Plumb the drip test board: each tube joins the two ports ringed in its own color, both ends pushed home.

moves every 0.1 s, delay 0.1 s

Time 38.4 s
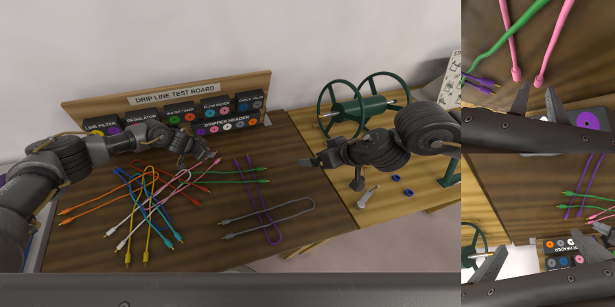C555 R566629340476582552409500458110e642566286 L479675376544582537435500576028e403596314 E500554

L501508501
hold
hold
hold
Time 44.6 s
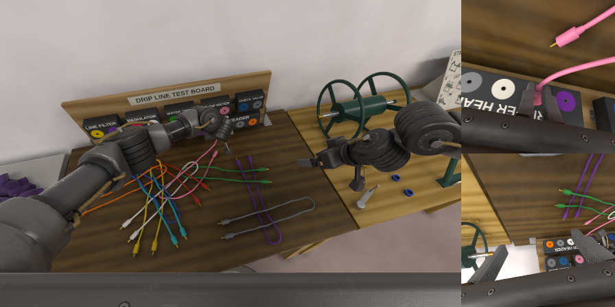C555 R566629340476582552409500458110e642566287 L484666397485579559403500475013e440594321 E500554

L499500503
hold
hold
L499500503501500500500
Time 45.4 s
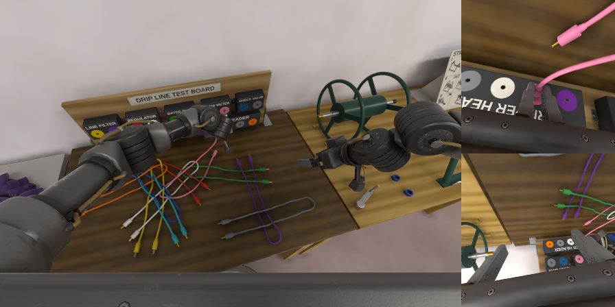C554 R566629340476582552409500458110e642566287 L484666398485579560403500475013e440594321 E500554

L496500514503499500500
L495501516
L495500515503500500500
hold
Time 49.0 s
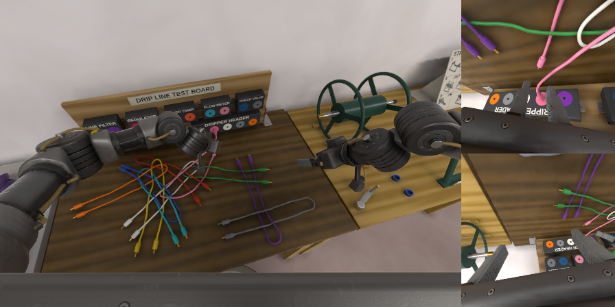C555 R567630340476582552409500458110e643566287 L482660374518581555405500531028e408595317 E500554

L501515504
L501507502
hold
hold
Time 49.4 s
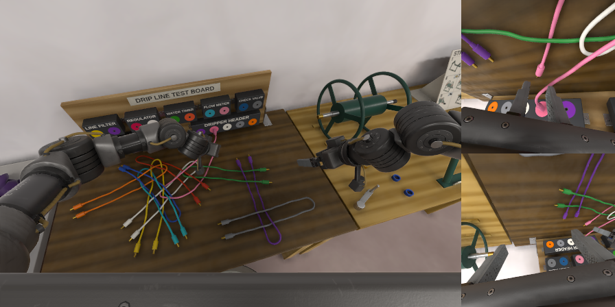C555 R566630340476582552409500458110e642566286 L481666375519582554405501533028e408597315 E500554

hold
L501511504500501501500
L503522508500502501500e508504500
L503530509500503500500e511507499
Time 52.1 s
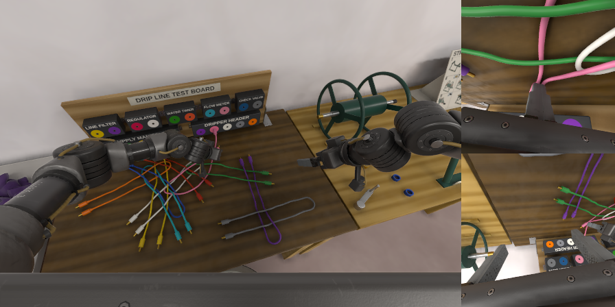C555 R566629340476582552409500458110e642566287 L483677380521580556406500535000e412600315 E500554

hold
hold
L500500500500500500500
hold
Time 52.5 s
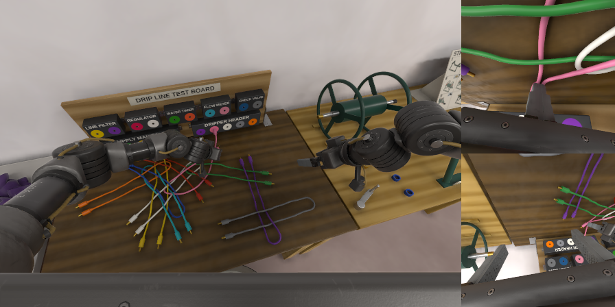C555 R566629340476582552409500458110e642566287 L483677380521580556406500535000e412600315 E500554

hold
hold
L500501500500500500528
L500504499498500500500
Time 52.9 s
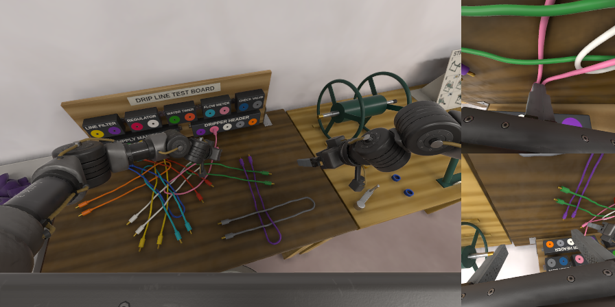C555 R566629340476582552409500458110e642566287 L483677380521580556406499535000e412600314 E500554

L500509497497500500500
L500510497497500500500
L499508497
L498508498498500501500
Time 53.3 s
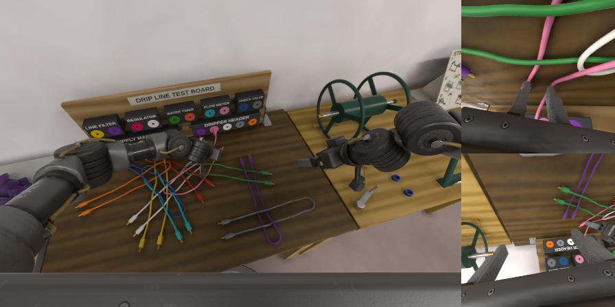C554 R566629340476582552409500458110e642566287 L483678380521581555406500535027e412601315 E500554

hold
L497501496
L496493494
L495483492
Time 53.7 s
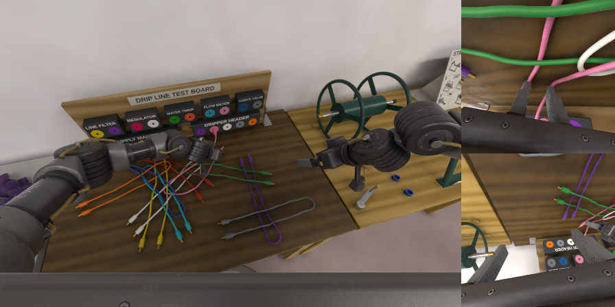C555 R566630340476582552409500458110e642566287 L483678379521581555406501535028e412601315 E500554

L496475492
L496474493
L498480495e494490504
L499489497
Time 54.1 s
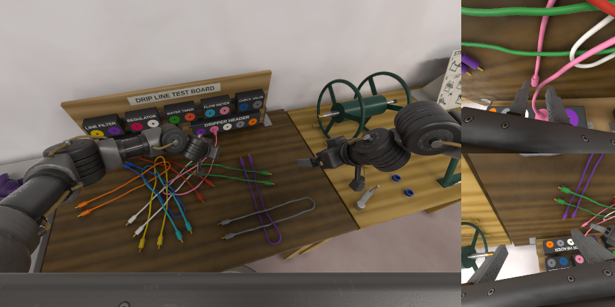C555 R566629340476582552409500458110e643566287 L482670376521582554406500535028e408598315 E500554

hold
hold
hold
L506500500500499500482
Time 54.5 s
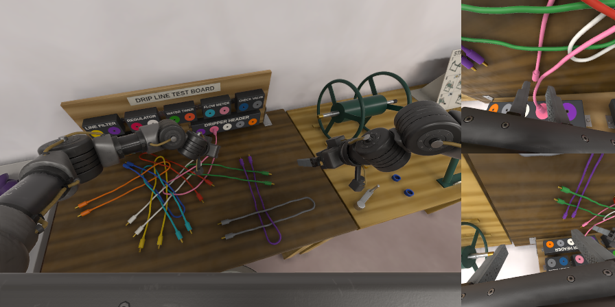C555 R566629340476582552409500458110e642566286 L481667375520582554406500535028e407597315 E500554

L513500501500497500500
L517500501500496500500
L515500502500496500500
L511501501500497500500
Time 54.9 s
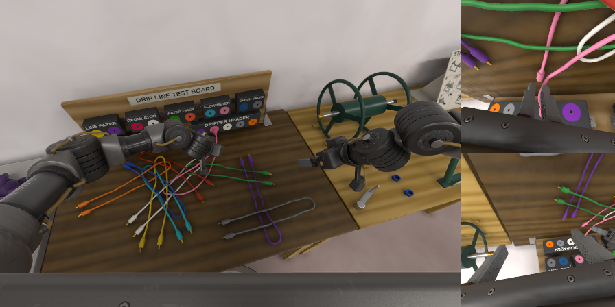C555 R567629340476582552409500458110e643566287 L485667375519582554405500532010e412597316 E500554

L507502501500498500500
L504505501
L503508503500499500500
L502511504
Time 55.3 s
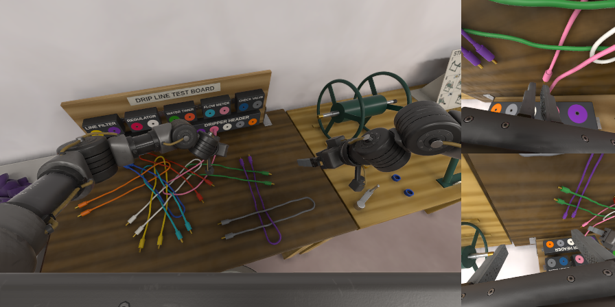C555 R566629340476582552409500458110e643566287 L489668376517582555404500529010e416599316 E500554

L501511504
L500511504
L500510504
L500507503
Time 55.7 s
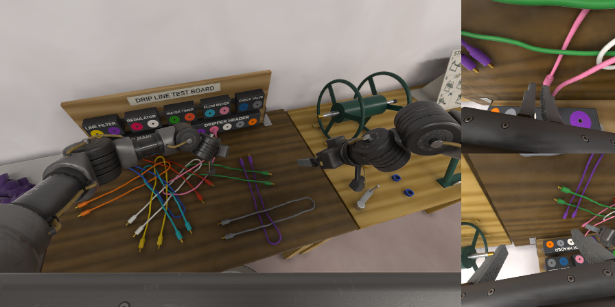C555 R566629340476582552409500458110e642566287 L489673378516582555404500529010e418600316 E500554

L500503501500500500516
L496501503
L492501505
L489502508
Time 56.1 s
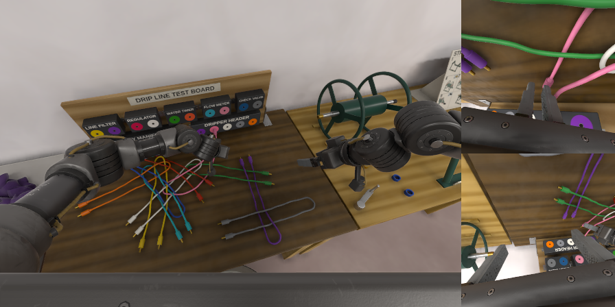C555 R566629340476582552409500458110e642566287 L489674378517582555404500529021e418601316 E500554

L489502508e495495502
L492502506
hold
hold
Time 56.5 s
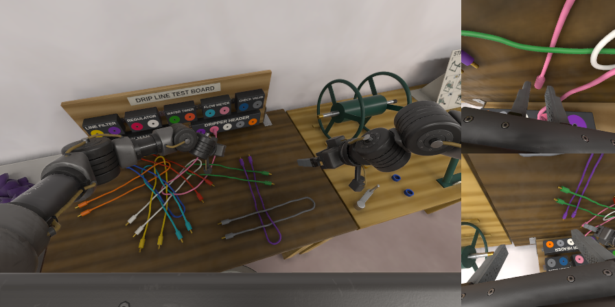C555 R566629340476582552409500458110e643566287 L485675381517582555404500529026e417599316 E500554

hold
L500505501
L500509501
L500512501
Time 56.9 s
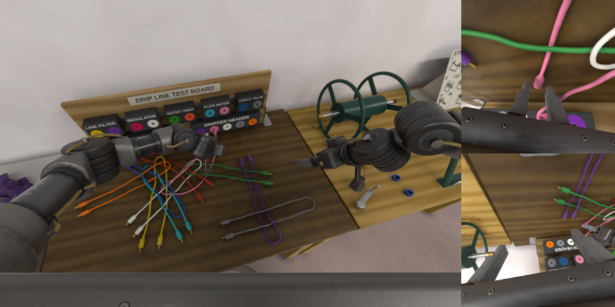C555 R566629340476582552409500458110e642566287 L485675382516582555404500529026e417599316 E500554

L499511500
L500508500
hold
hold
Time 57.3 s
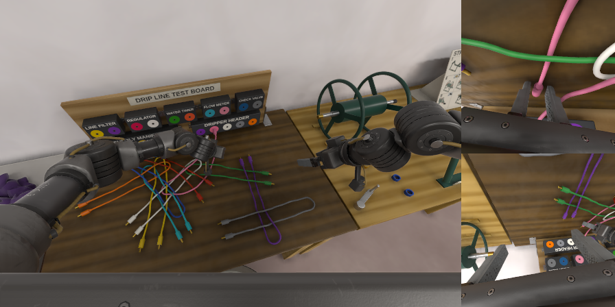C555 R566629340476582552409500458110e642566287 L485679382516582555404500529026e418601315 E500554

L500501500500500500474
hold
hold
hold
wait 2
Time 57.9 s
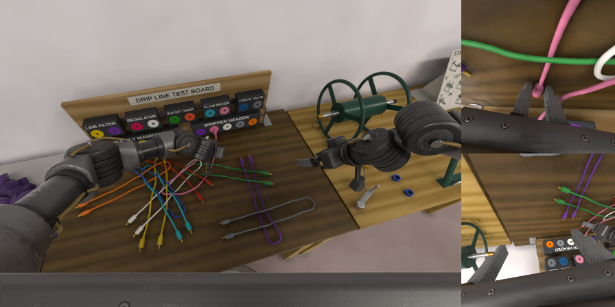C555 R566629340476582552409500458110e642566287 L485679382517582555404500529016e418601316 E500554

hold
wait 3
L504491496
L509480490
L514462486e496490505
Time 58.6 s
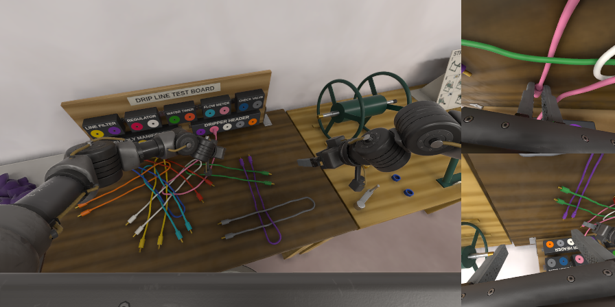C555 R566629340476582552409500458110e642566287 L486678380516582555404500529014e418601315 E500554

L515450485500499500500e499486508
L514444492500493500500e511485511
L512448499500487500500e525489511
L511457507500481500500e537491511
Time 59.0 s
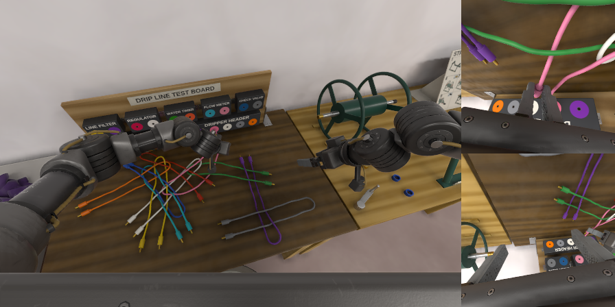C555 R567630340476582552409500458110e643566287 L491660376514582556403500524014e421596319 E500554

L508467512500479501500
L508471516500478501500
L508468519500478500500
L511460525500480500500
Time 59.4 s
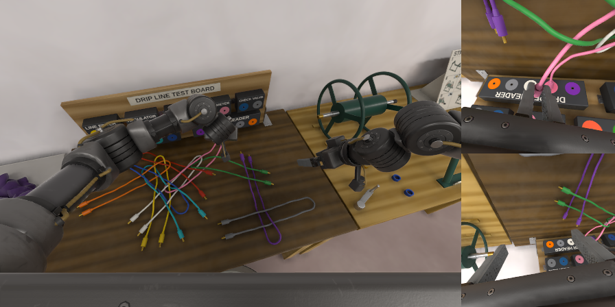C555 R566629340476582552409500458110e642566287 L494647380499582557400500498014e437592322 E500554

L513458529500484500500
L509476530500488500500
L503499527500491500500
L497514519500495500500
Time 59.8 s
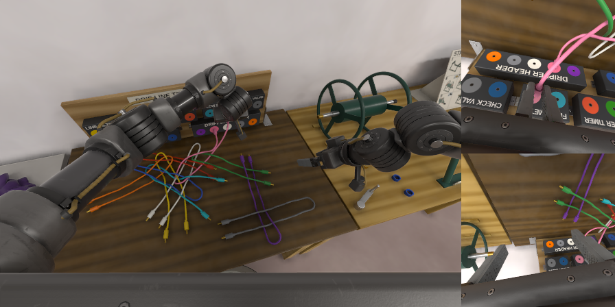C555 R566630340476582552409500458110e642566287 L497636391487582555403500478014e450581325 E500554

L497513513
L498509505
hold
hold
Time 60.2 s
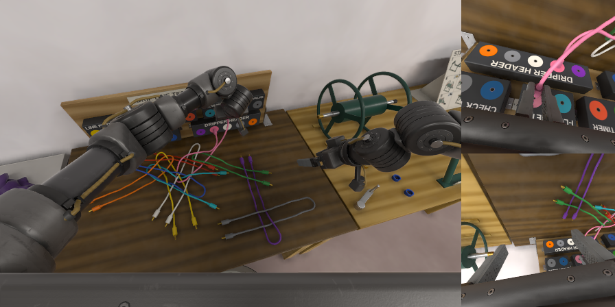C555 R567629340476582552409500458110e643566286 L497641395486582555403500475014e452581325 E500554

L500499500
hold
hold
L499499503
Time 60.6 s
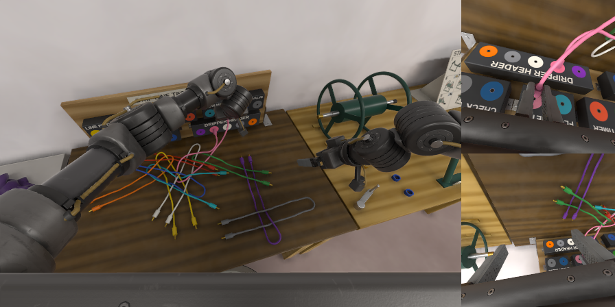C555 R566629340476582552409500458110e642566287 L497641395486582555403500475014e451582325 E500554

L499499505
L499499507
L499499507
L498499508
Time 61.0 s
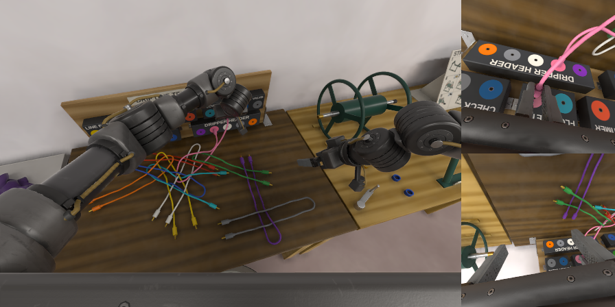C555 R566629340476582552409500458110e642566287 L496641397486582555403500475014e452580325 E500554

L498499509
L498499507
L498499505501499500500
hold
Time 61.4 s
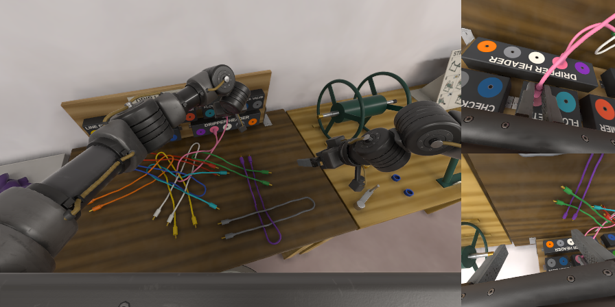C555 R566629340476582552409500458110e642566287 L496641400486583555403500475014e452579326 E500554

hold
hold
L498499505
L497500508
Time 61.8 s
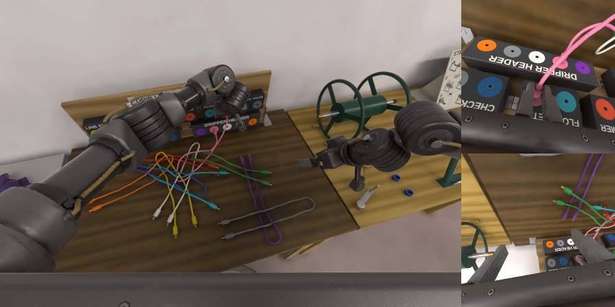C555 R566629340476582552409500458110e642566287 L496641400486582555403500475014e452579326 E500554

L497500510502500500500
L496500512
L495500514503499500500
L495500516503499501500
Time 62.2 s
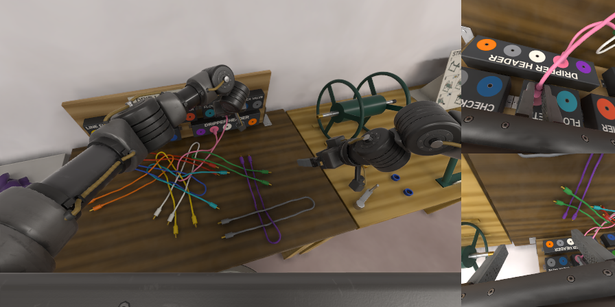C554 R566629341476582552409500458110e642566288 L496641402486582555403500475014e453579326 E500554

L495500514
hold
hold
hold
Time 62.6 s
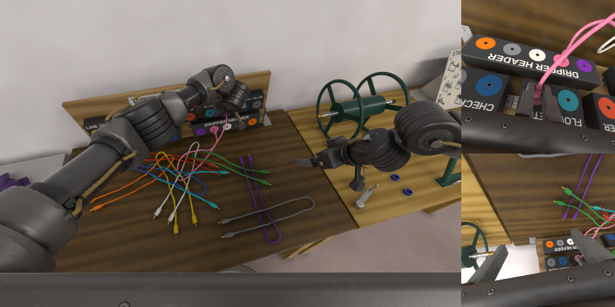C554 R566629341476582552409500458110e642566288 L495641403485582555403499475014e454578327 E500554

L496500511
L498500506
L500500500e493502501
L500499499
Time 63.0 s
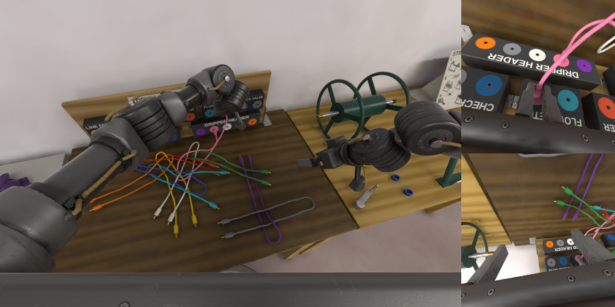C555 R566629340476582552409500458110e642566287 L496641402485582556403500475014e453579326 E500554

hold
L500499499
hold
hold
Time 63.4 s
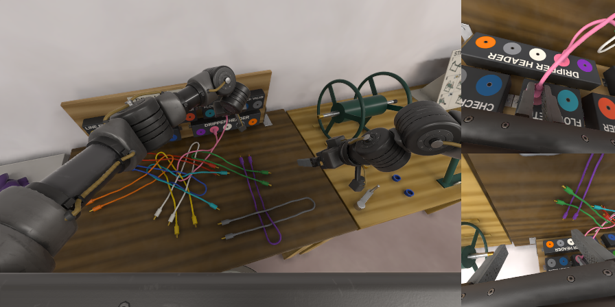C555 R566629340476582552409500458110e642566287 L496641401485581557403500475014e452579325 E500554

L500499500500500500500
hold
hold
hold
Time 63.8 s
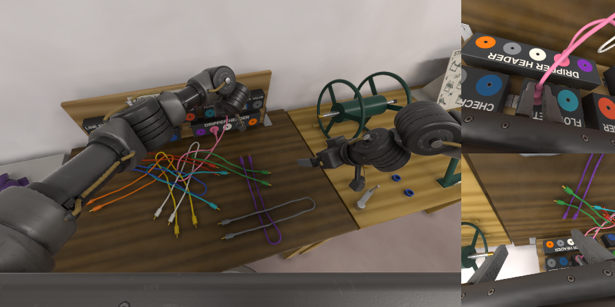C555 R566629340476582552409500458110e642566287 L496641401485581557403500475014e453579325 E500554

hold
hold
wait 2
L500500500500500500514
L500500499
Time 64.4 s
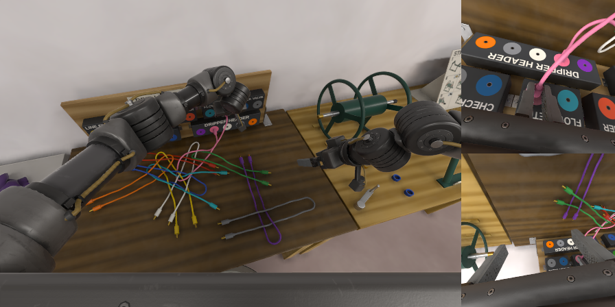C555 R566629340476582552409500458110e642566287 L496641401485581557403500475014e453579325 E500554

L500499499501500500500
hold
L500499498
L501493493
